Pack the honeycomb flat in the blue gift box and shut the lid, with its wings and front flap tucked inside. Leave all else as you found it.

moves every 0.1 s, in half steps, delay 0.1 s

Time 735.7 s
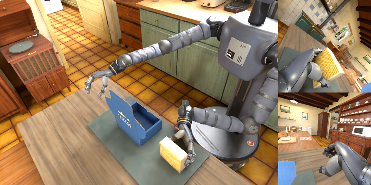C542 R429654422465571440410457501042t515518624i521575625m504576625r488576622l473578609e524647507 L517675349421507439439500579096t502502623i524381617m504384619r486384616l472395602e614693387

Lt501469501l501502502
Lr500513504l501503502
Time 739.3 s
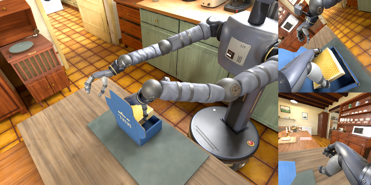C542 R429654422465571440410457501042t515518624i521575625m504576625r488576622l473578609e524647507 L484662392500600495568496427096t502503623i524383617m504385619r485386616l472397603e574629387

hold
hold
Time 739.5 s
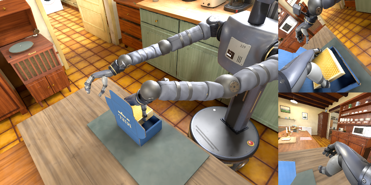C542 R429654422465571440410457501042t515518624i521575625m504576625r488576622l473578609e524647507 L484662392500600495567496425096t502503623i524383617m504385619r485386616l472397603e573628388

Ll499498499
Ll499496498
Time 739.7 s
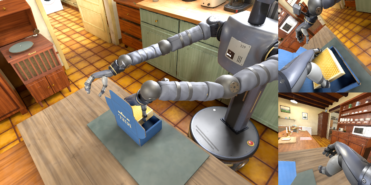C542 R429654422465571440410457501042t515518624i521575625m504576625r488576622l473578609e524647507 L484662392500600495567496426096t502503623i524383617m504385619r485386616l472397603e573628388

L502496501l499496497
hold
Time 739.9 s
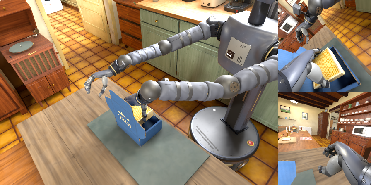C542 R429654422465571440410457501042t515518624i521575625m504576625r488576622l473578609e524647507 L484662392500600495567496426096t502503623i524383617m504385619r485386616l472396602e573628388

Ll500501500
L502496501
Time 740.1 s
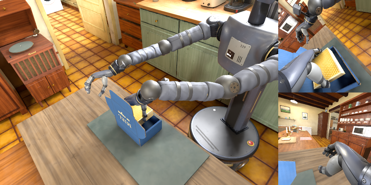C542 R429654422465571440410457501042t515518624i521575625m504576625r488576622l473578609e524647507 L484662392500600495567496426096t502503623i524383617m504385619r485386616l472395602e573628388

hold
hold
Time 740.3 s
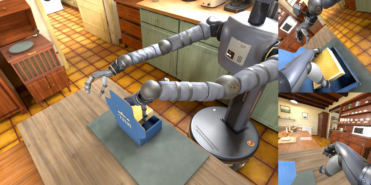C542 R429654422465571440410457501042t515518624i521575625m504576625r488576622l473578609e524647507 L484662392500600495567496426096t502503623i524383617m504385619r485386616l472398603e573628388

L502506501
L500518500
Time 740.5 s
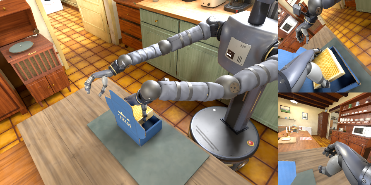C542 R429654422465571440410457501042t515518624i521575625m504576625r488576622l473578609e524647507 L484662392500600495567496426096t503503623i524383617m504385619r485386616l472398603e573628388

L498538499
L497552501501502503500
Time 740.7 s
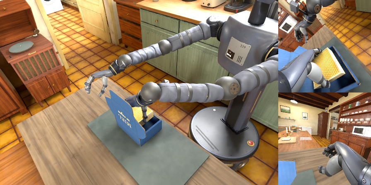C542 R429654422465571440410457501042t515518624i521575625m504576625r488576622l473578609e524647507 L484665392500600495567496426096t503503623i524383617m504385619r485386616l472398603e574630387

L497560501
L496556498
